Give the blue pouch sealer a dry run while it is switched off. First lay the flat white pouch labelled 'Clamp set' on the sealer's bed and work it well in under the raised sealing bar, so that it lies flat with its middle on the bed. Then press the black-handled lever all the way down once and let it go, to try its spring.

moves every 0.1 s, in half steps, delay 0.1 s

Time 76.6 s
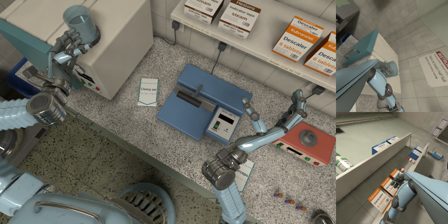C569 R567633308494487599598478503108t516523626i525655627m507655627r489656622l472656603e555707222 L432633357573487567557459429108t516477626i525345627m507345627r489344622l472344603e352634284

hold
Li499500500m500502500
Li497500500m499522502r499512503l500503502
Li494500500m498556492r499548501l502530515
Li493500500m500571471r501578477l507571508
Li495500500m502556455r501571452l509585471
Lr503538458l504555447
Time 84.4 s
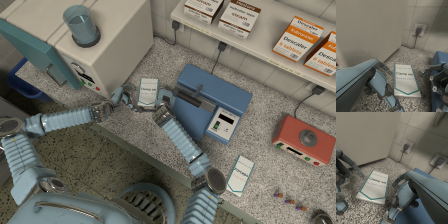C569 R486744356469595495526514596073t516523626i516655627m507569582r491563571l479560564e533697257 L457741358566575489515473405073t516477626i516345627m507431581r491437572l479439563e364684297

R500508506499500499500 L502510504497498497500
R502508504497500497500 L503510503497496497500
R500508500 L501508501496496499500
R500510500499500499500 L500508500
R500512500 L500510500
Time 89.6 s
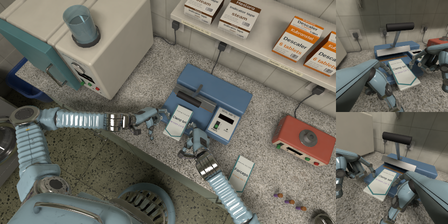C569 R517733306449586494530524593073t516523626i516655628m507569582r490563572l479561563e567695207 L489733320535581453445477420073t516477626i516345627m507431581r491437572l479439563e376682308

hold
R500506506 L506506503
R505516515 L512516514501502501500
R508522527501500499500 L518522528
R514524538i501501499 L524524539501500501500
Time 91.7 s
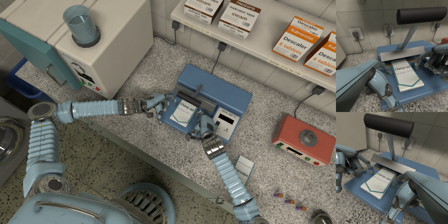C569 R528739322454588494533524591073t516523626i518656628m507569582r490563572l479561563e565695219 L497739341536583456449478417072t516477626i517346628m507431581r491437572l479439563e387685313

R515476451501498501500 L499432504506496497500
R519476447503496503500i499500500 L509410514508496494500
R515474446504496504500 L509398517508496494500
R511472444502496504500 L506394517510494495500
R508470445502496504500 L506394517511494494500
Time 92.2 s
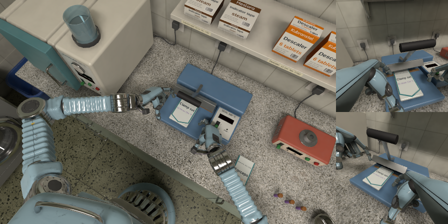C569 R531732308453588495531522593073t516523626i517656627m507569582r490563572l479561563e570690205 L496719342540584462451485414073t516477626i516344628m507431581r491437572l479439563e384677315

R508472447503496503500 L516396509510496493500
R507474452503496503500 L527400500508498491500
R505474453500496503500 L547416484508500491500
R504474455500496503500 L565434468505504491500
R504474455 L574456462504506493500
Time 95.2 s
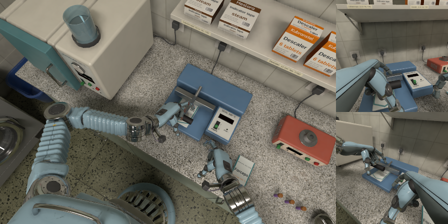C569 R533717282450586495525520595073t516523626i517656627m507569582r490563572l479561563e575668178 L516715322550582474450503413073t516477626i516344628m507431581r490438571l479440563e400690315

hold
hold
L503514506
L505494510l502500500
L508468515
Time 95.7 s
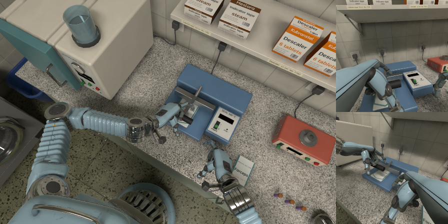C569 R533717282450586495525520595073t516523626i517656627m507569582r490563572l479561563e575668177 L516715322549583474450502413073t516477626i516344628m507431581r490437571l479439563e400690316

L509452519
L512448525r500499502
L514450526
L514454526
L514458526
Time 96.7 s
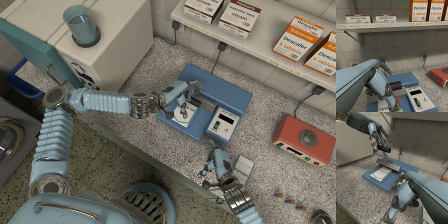C569 R533717282450586495525520595073t516523626i517656627m507569582r490563572l479561563e575668177 L522691333549582471450500414073t516477626i516344628m507431581r491437573l481440563e407673323

L477442481
L456444465
L439458457
L436466460
L445472465
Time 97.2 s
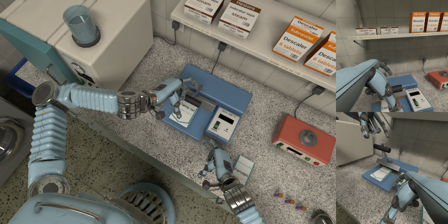C569 R533717282450586495525520595073t516523626i517656627m507569582r490563572l479561563e575668177 L514678327551581471450500413073t516477626i516344628m507431581r491437572l480439563e400665323

L458480472l500501500
L469486480
L484492488
Ll501500500
hold
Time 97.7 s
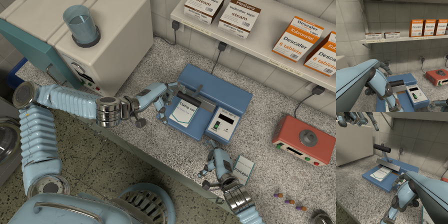C569 R533717282450586495525520595073t516523626i517656627m507569582r490563572l479561563e575668177 L503673321551581471450500413073t516477626i516344628m507431581r491437572l479440563e391660321

L500500500
hold
hold
hold
hold
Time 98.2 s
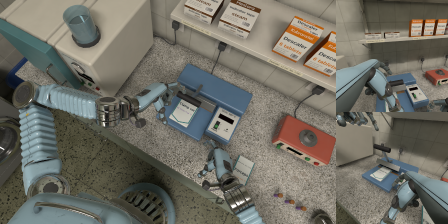C569 R533717282450586495525520595073t516523626i517656627m507569582r490563572l479561563e575668177 L503673321550581471450500414073t516477626i516344628m507431581r491437572l480440563e391660321

hold
hold
hold
hold
hold
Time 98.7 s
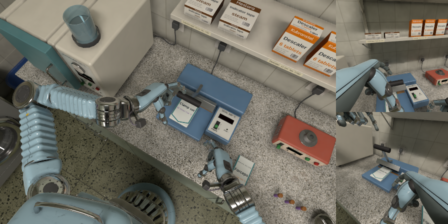C569 R533717282450586495525520595073t516523626i517656627m507569582r490563572l479561563e575668177 L503673321550581471450500414073t516477626i516344628m507431581r491437572l480440563e391660321

done
